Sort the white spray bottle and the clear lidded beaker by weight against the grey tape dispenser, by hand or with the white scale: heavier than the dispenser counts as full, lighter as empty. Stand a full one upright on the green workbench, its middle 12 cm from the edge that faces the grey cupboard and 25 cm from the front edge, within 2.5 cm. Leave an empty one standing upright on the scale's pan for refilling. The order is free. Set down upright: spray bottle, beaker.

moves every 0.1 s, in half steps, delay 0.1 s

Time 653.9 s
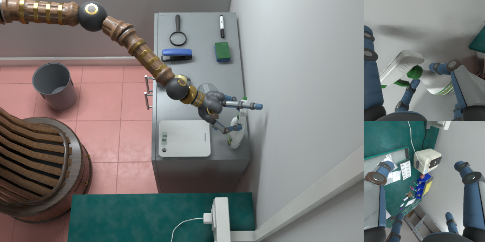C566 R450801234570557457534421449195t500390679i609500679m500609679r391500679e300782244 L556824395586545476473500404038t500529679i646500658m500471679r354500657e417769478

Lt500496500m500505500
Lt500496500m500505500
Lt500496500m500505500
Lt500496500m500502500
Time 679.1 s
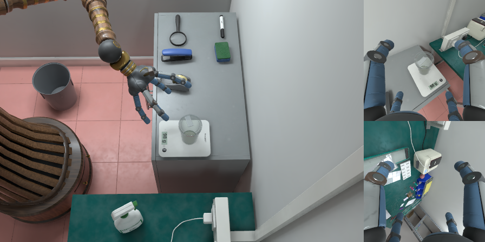C566 R450801234570557457534421449195t500390679i609500679m500609679r391500679e301782244 L485810408569558457497442419196t500610679i610500679m500390679r390500679e395786533

done
